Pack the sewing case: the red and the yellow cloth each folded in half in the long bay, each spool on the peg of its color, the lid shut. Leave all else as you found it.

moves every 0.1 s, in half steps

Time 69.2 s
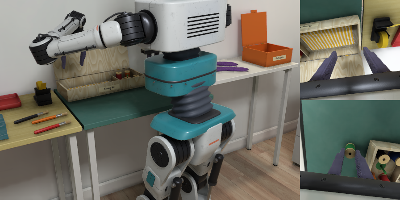C522 R503636687496600508415500448031e579554674 L407606627474587543415500448078e410565527

R491432500
R481424496
R466432495
R442456493
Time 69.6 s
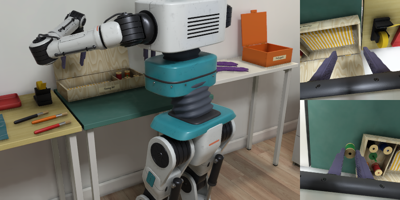C522 R498621686496600508414500448030e576547674 L407606627474587543415500448078e410565527

R419480489
R402496486
R397502488
R410508488
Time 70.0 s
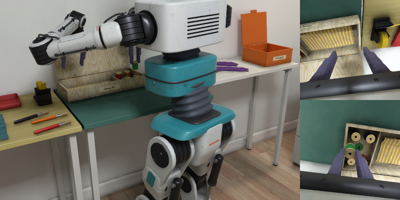C522 R477620684497600507415501448030e556547671 L407606627474587542415500448078e410565527

R430514490
R455518495
R473516499
R488510500
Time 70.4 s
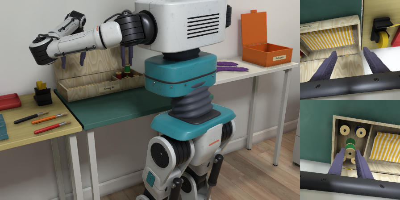C522 R468623682496600507415500448030e545549668 L407606627474587543415500448078e410565527

hold
hold
hold
R500502500
R500506500
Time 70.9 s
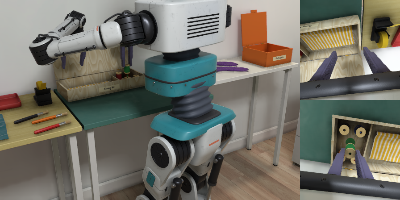C522 R468623683496600507415500448030e545549668 L407606627474587543415500448078e410565527

R500510500
R500512500
R500512500
R500510500
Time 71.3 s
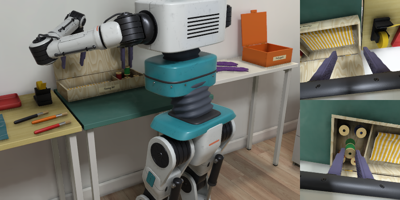C522 R468626683496600507415500448030e545550667 L407606627474587543415500448078e410565527

R500510500
R500510500
hold
R500502500
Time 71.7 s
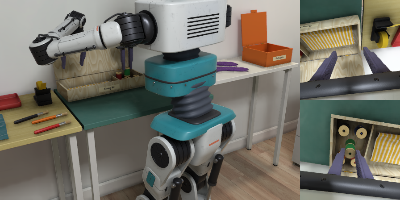C522 R468628683496600507415500448030e545551667 L407606627474587543415500448078e410565527

hold
hold
R500508500
R500518500
R500532500
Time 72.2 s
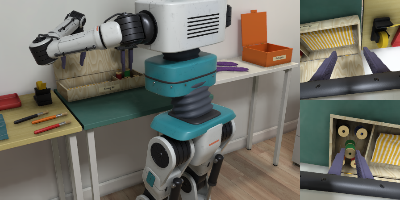C522 R468630683496600507415500448030e544552667 L407606627474587543415500448078e410565527

R500538500
R500534500
R500522500502500501510
R501512498500500500505
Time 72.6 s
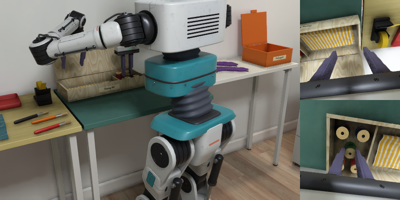C522 R468637682496600508415500448030e544556667 L407606627474587543415500448078e410565527

hold
R500500500
R500496500
R500486500
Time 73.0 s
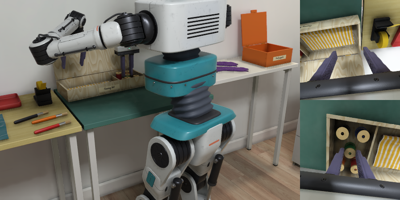C522 R468636682496600507415500448035e544556667 L407606627474587543415500448078e410565527

R502474501 L501500503500500500497
R504456500 L503494511502500501500
R510444499502500501540 L509486526503500502500
R533450494502500501540 L515474550507500504500
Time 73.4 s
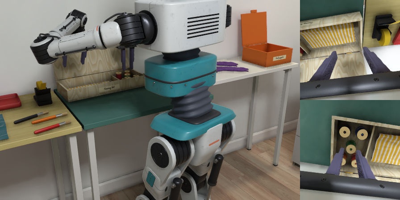C522 R470626682495600508415500448035e546551668 L408604631473586544415500448076e411565529

R558466487502500501540 L524462576512500507500
R581472483502500501540 L530452597516498509500
R594474480503500502540 L533446608515500511500
R601474479503500504540 L536442612516500512500
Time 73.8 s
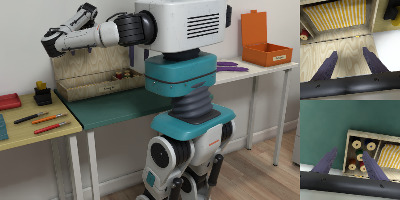C522 R488620678493599511415500448077e564547673 L415594653468579552415500448075e415563546

R602476477502500501540e606480507 L536440612517500510500e539474586
R601474476502500501540 L534442611517500510500e543470582
R600474478502500501500 L530444606517500510500e548472578
R594476480502500501500 L518458595514500508500e546476565
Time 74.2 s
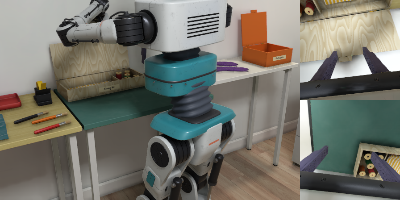C522 R509614673491599514415499448128e587544673 L422582676463570561415500448075e425557564

R583480483503500499500 L500470581510500506500
R558486487 L489486556
R534492492 L485494535
R516496495 L488500516
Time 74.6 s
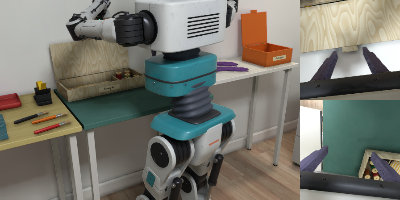C522 R521612671491598515415500448128e601544670 L420579687461567563415500447075e432553573

R505498498500500500500 L495500504
hold
hold
L494510510
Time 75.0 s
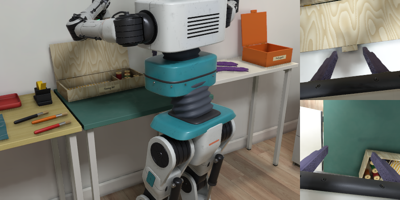C522 R521611671491598515415500448128e602544669 L420579687461567563415500448075e432553573

L487518518
L486522520
L489520519
L494514510
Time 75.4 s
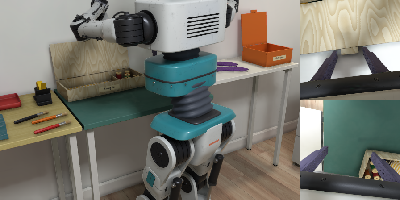C522 R521611671491598515415500448128e602544669 L417583691461567563415500448075e435554576

hold
hold
L499502502500500500470
hold
hold
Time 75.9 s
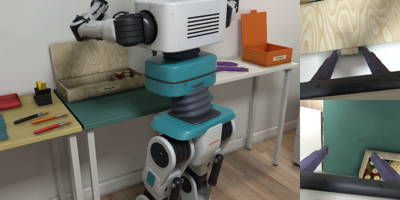C522 R521611670491598515415500448128e602544669 L417584692462567564415500448075e435555576

hold
hold
hold
L498500499
L505500491
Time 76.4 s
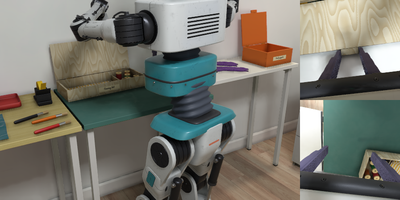C522 R521611671491598515415500448128e602544669 L417584692462567564415500448052e435555576

L511498481500500500490
L521496463
L531498449
L542504430e462512458
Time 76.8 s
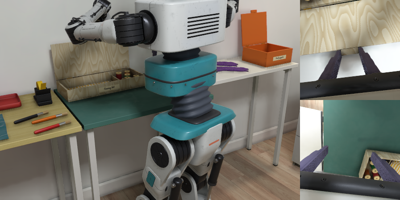C522 R521611671491598515415500448128e602544669 L422583685461566564415500448052e430557571

L550512416e462518453
L556526410e466524451
L555540411
L553554415
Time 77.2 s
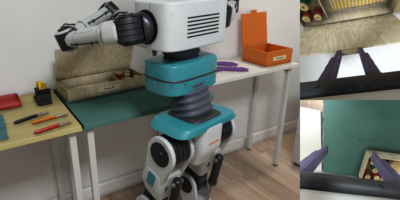C522 R521611671491598515415500448128e602543669 L433587666461566565415500448052e422563560

L548564419
L543576428
L538586437e498544467
L532594447e502542469
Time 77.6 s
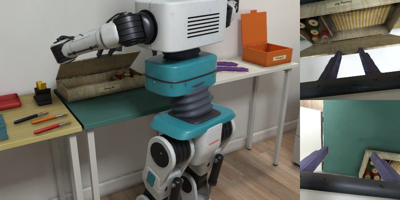C522 R521611671491598515415500448128e602543669 L443602649461566564415500448052e420572551

L525594459
L517588470498500499500
L511580481
L506564490
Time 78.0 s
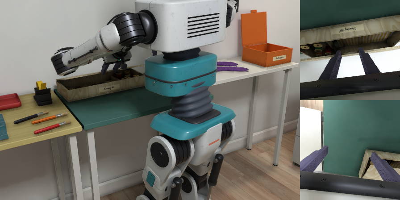C522 R521611671491598515415500448128e602543669 L448619642461567564415500448052e422582545

L502548497
L500534500
L499524502e501504498
L499518502
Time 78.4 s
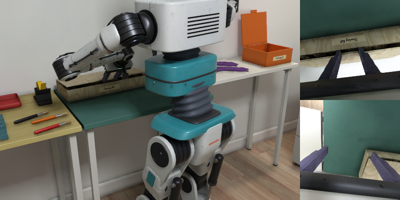C522 R521611671491598515415500448128e602543669 L449629640461567564415500448052e423586543

L498512503
L498510503
L498508503
L498508503
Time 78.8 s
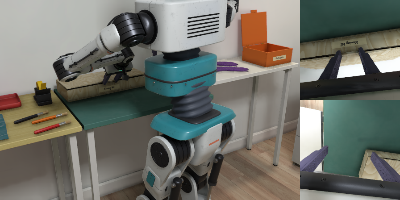C522 R521611671491598515415500448128e602543669 L449631640461567563415500448052e423586543

L498508503
L498508503
L498506503500500500513
L498504503
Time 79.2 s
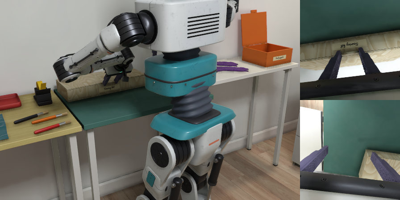C522 R521611671491598515415500448128e602543669 L449633640461567564415500448052e424587542

hold
hold
L500500500
L505490491
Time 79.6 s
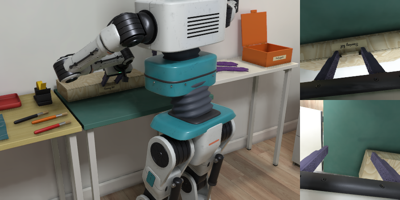C522 R521611671491598515415500448128e602543669 L449633640461567563415500448065e424587542

L510478483500500500540
L515452477500500500540
L516428475500500500540e488474509
L514414480500500500523e487466515
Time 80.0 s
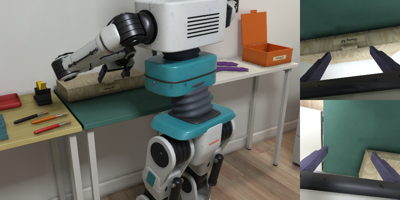C522 R521611671491598515415500448128e602543669 L451624635461567564415500448126e422584542

L508414486e491466520
L505434491e495474518
L503458495e496482511
L501482498
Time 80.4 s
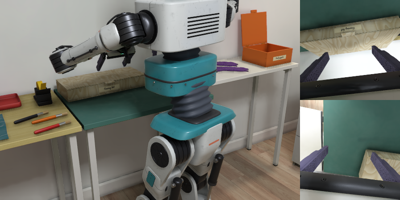C522 R521611671491598515415500448128e602543669 L453609633462567564414500448128e420579545

L500494500
hold
hold
hold
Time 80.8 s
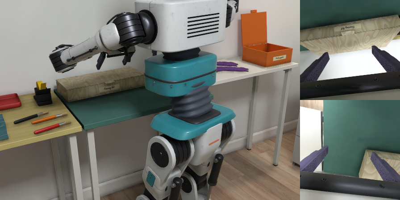C522 R521611671491598515415500448128e602543669 L453608633461567564415500448128e420578546

hold
hold
hold
hold
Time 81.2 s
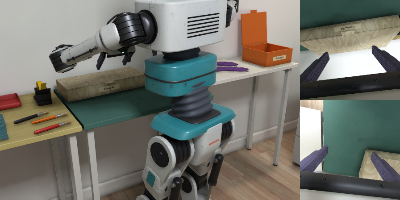C522 R521611671491598515415500448128e602543669 L453608633461567564415500448128e420578546

done
